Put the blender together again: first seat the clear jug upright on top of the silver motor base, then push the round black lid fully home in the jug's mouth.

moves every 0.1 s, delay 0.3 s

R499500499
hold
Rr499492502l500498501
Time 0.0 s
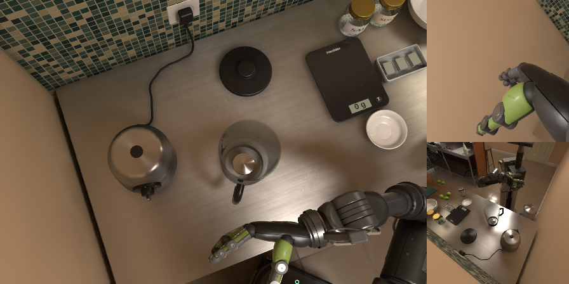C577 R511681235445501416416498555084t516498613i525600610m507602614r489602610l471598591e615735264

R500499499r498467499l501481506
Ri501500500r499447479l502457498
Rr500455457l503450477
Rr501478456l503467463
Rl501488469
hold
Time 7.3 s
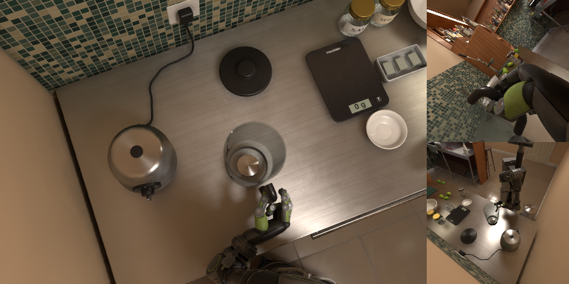C577 R539749275507483598600505494022t516530614i526568614m507567614r488546564l474543558e538689222

Rt500503499r500500499
Rt500503499
hold
R499497495501499500500t500497499i500505500m500505500
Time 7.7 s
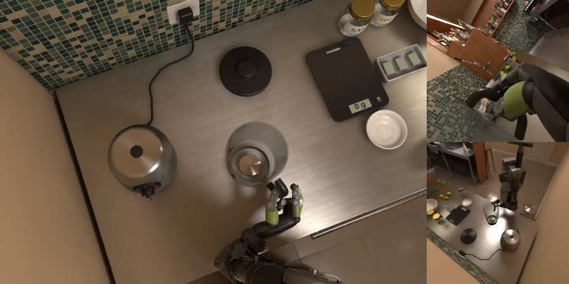C577 R543749277510483598599505491020t516532614i526567613m506567614r488546564l474543558e538689223

R497494488503498502500t500496499
R495491483506498504500t500495499
R493489482507497505500t500496500
R495490492506498504500t500499500
R498494507t500500501
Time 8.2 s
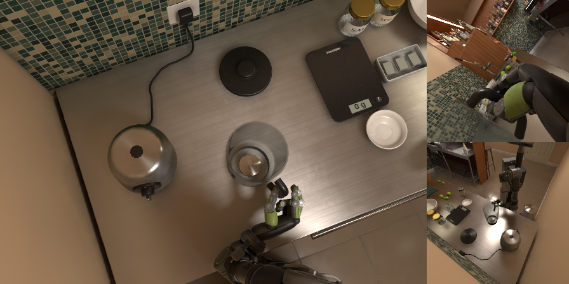C577 R542748274509481598599507492025t516529613i525569614m506571614r488546564l474543558e538688221

R501498517
R502500517
R501500511
hold
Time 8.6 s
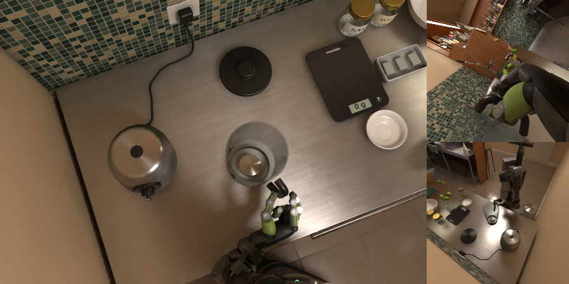C577 R541744273508475596599512495027t516527613i525569614m506572614r488546564l474543558e539687220

hold
Ri500504500
Ri500505500
Rt500504500i501500500m500498500
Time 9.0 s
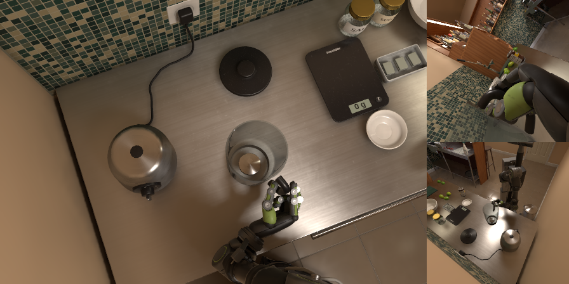C577 R541745277508475596599512495027t516527613i525569614m506572614r488546563l474543558e539688221

Rt500506500i500499500m500496500
Rm500496500
Rt500506500m500496500
Rt500506500m500496500
Rt501506500m500496500
Rt501507500m500496500
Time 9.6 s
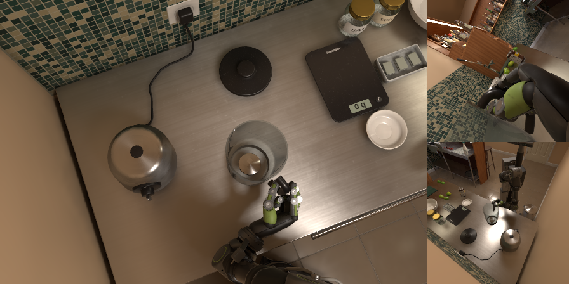C577 R541745277508475596599512495021t516532614i525568614m506569614r488546563l474543558e539688221

R501499500t501508499m500495500
Rt501509499m501500500
R501499500501500500500t501508499m500501500
Rt502507499
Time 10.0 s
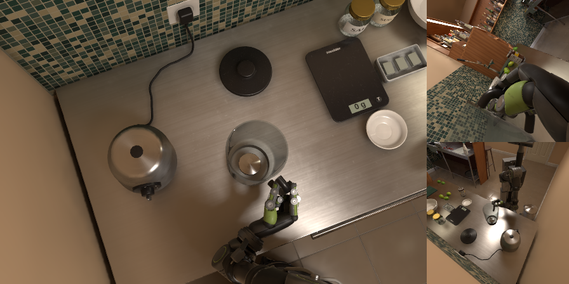C577 R541745277508475596599512495015t515536614i525569614m506565615r488546563l474543558e539688221

R500499499t503512496i500496499m500494498
Rt505526489i499489498m499487495r500500498l500500498
Rt508537480i498483496m499481492
Rt509538478i498483496m499481491r500500498l501500498
